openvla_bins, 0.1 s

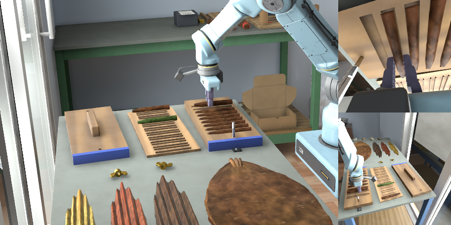R 127 -39 1790, 5 94 34, 15 33 -93, 15. Camera 627, -5 -94 -34

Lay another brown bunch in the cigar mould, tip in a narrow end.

128 130 129 128 128 128 42
